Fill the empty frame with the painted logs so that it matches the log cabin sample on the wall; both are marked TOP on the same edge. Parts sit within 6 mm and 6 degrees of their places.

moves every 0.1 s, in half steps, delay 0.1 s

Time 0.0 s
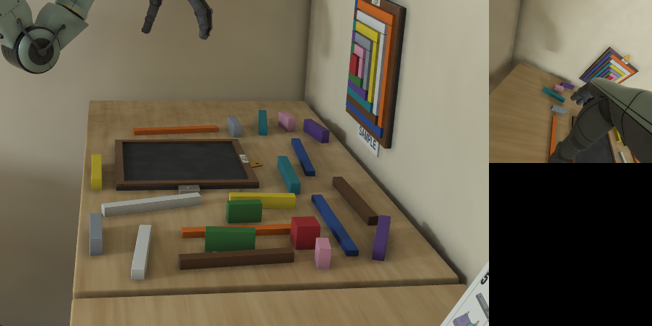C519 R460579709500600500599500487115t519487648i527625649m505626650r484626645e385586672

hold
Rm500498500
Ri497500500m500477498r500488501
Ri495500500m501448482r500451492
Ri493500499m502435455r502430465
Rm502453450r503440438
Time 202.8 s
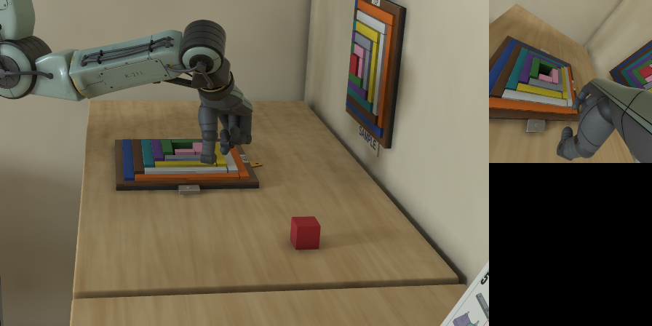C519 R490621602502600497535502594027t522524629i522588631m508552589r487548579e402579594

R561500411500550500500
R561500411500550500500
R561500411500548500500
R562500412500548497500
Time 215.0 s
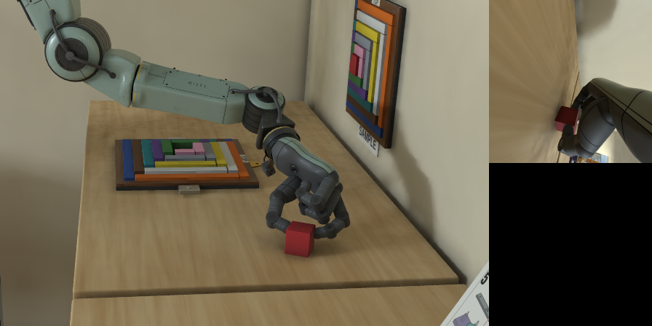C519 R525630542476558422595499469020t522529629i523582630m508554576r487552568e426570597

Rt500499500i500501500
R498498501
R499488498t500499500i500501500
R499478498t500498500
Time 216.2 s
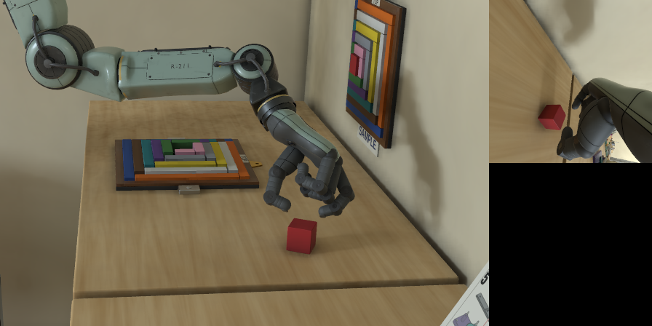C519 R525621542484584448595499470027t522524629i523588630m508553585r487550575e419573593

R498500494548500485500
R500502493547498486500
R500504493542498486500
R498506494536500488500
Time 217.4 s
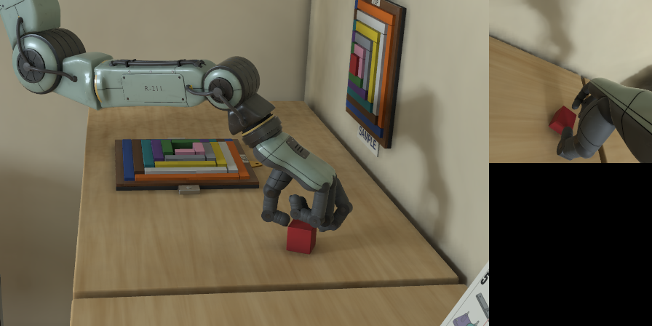C519 R525628542500600499596500471027t522525629i523588630m508552590r487548579e417573582

hold
hold
R500480503
R501464504
R504470512502502499500
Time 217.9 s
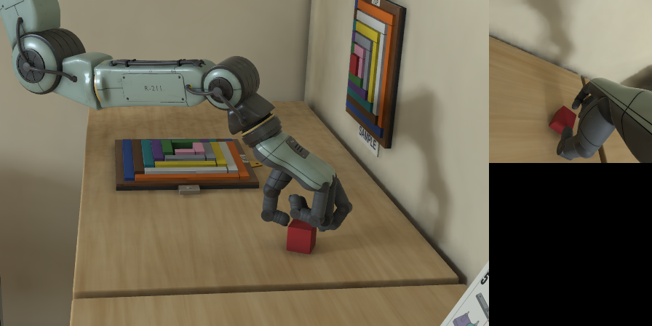C519 R525627542500600499596500471027t522525629i523588630m508552590r487548579e417573583

R507484520502504499500
R505492514
hold
R500500500
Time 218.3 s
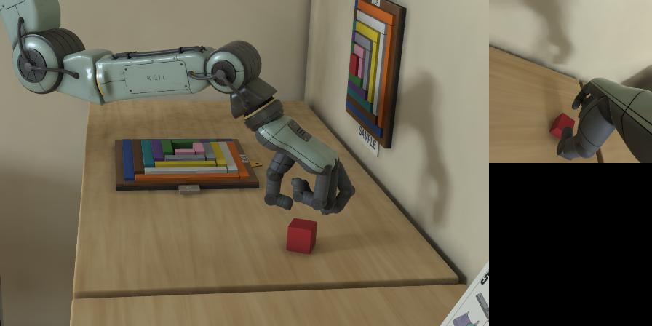C519 R526622545501600500595499469027t522525629i523588630m508552590r487548579e417573584

hold
R500502500
R500514500501498502500
R500526500
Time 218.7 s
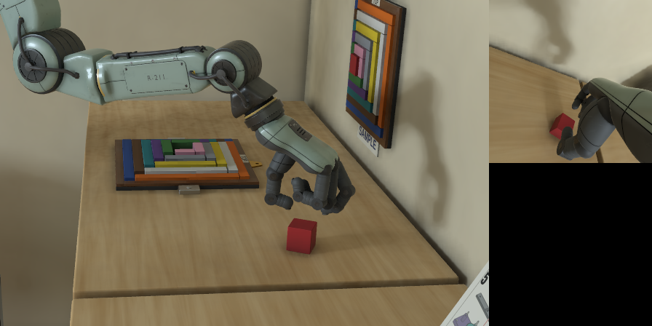C519 R526622545501600500595499469027t522525629i523588630m508552590r487548579e417573584

R499526498
R499522498
R500514500
R498508501
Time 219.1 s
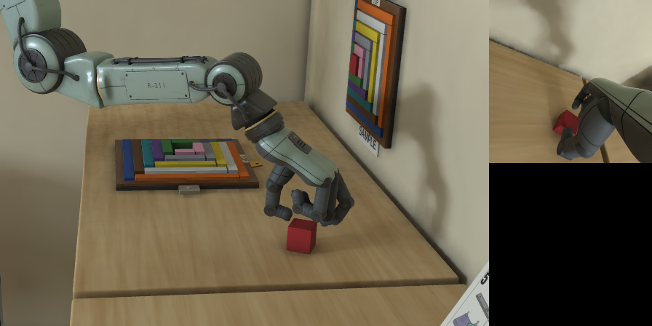C519 R526627545500600501595500470027t522525629i523588630m508552590r487548579e417573583

hold
R500500500
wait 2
Rt500504500i500497501
Rt500505500i500496501
Ri500495500
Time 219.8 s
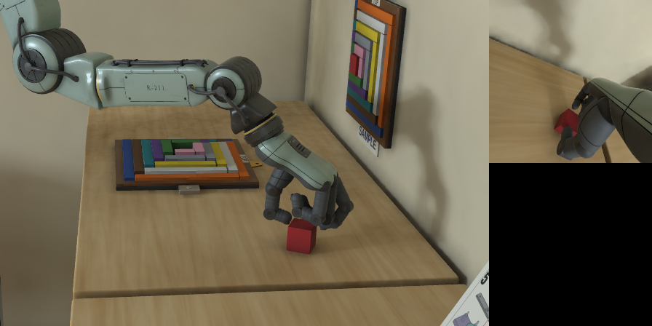C519 R526628545500600501595500470026t522525629i523588630m508552590r487548579e417573583

Rt500503500i500495500
Ri500495500
Rt500498500i500499500
Rt500501499i500498499m500500499r500500499
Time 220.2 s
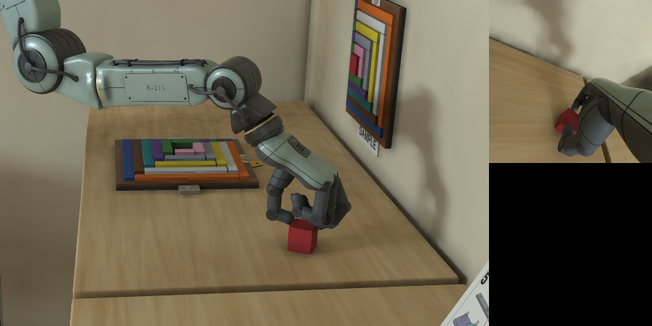C519 R526628545500600500595500470020t522529629i523583631m508552590r487548579e417573583

Ri501498498m500500496r500501497
R500496500t501504499i501496499r500500496
R500488500t501504499m500500496
R498474504498498501500i500495499m500500496r500500497
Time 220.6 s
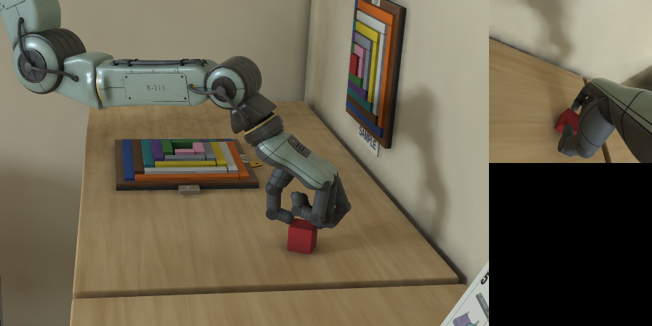C519 R526628545500600501595500470019t522529629i523582630m508552587r487549577e417573583

R494458512t500506498i500495498m500500496r500501497
R482448533501496502500i501494498m500500496r500501497
R467448559500492503500t500507498i501493498m500500496r500501497
R455458580498488504500
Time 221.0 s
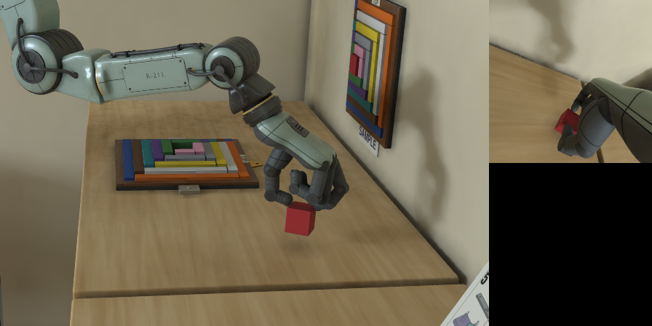C519 R525621547500600500596500471019t523529629i523582631m508553582r487549573e415574585

R447474596498486504500t500507497i501492497m500500497r500501497
R442488604499486506500
R439496607499486506500m500501498r500501497
R439500607499484506500
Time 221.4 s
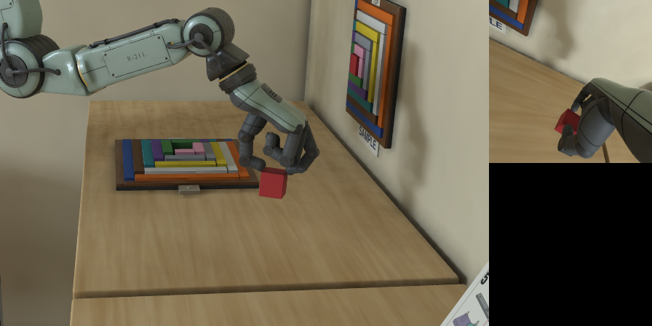C519 R512613568497600497598502481019t522529629i523582631m508553578r487550569e404578593

R439502607499484506500
R440502608499486506500
R439502609499486506500
R438502608499484506500
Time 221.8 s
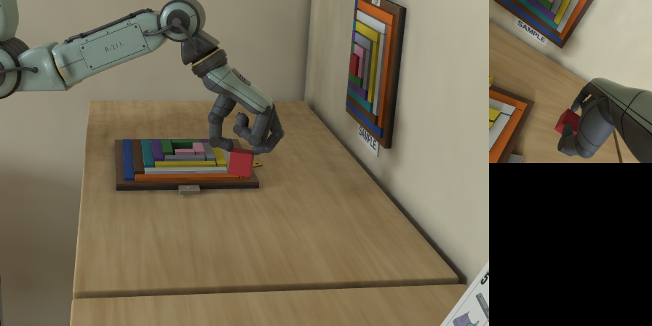C519 R499613591495600495600505492019t522529629i523582631m508554577r487551568e390580598

R439502607499484506500
R440502608499486506500
R439502609498486504500
R441502603498486504500
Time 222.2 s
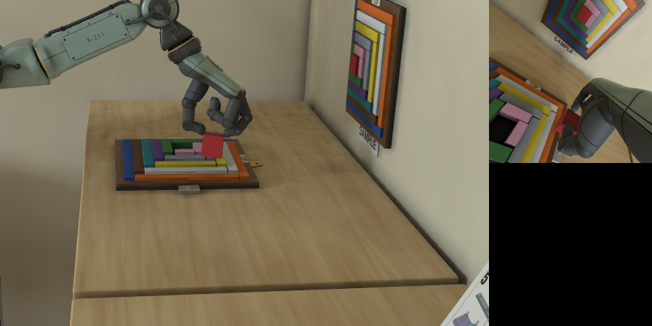C519 R485613615493599491600508503019t522529629i523582631m508554577r487551568e379581598

R447504591501486504500
R460504574501488504500
R472504553501492504500
R482504533
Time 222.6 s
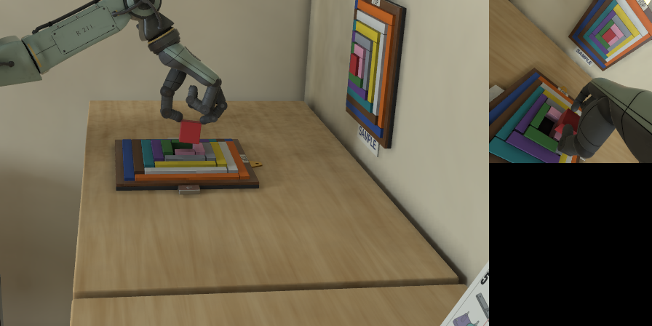C519 R474613633492599489599509511019t522529629i523582631m508554577r487551568e376580596

R492502513
hold
hold
R502508499509498506500
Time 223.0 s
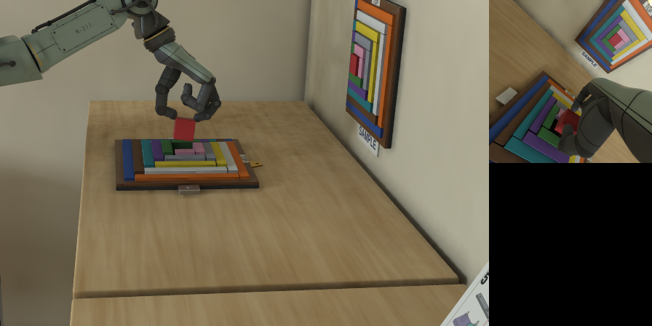C519 R471614638491599489599510514019t522529629i523582631m508554577r487551568e376580596

R502518499517496510500
R502518499513498508500
R500514500
hold
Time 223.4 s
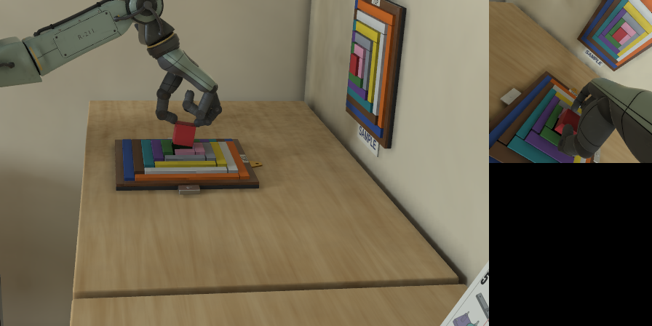C519 R471617639486599497598514516019t522529629i523582631m508554577r487551568e376580596

R501502502
R500502500505500494500
R496504495512500489500
R494504492515500489500
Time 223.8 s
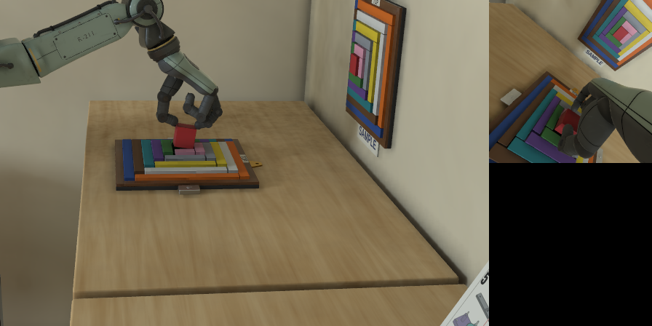C519 R471618639488599498598513517019t522529629i523582631m508554577r487551568e374580595

R494508492515500489500
R496528495
R499546498503500498500
R500538500
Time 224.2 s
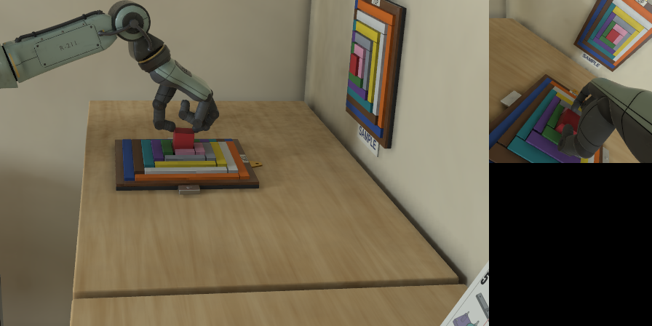C519 R470620638494600507598505517019t522529629i523582631m508554577r487551568e366579593

R500520500
hold
hold
hold
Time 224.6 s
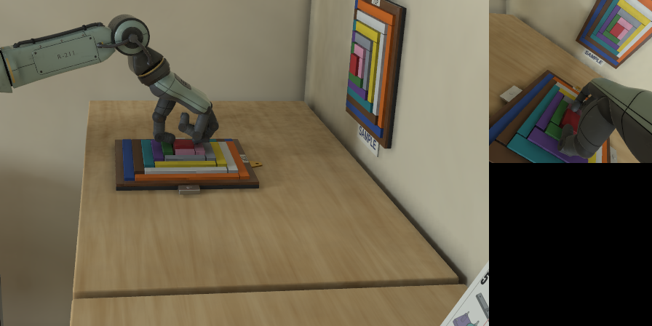C519 R470626638495600508598504518020t523529629i523582631m508554577r487551568e365579593

R500504500t500504499i501496499m500500499
Rt500501500i500500501m500500499
Rt500499500i500501500m500500501
Rm500500501
